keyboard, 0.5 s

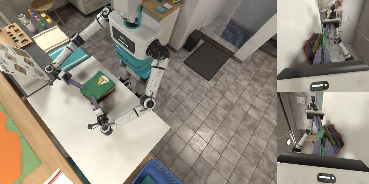R -340 899 460, 89 20 -41, -15 98 14, 16. L -256 901 379, -47 20 86, -15 -98 14, 7. Base. Camera 980, 6 90 44, 100 -7 0

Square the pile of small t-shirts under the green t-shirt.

R> d1 r6 z18 L> a1 r6 w1 z27
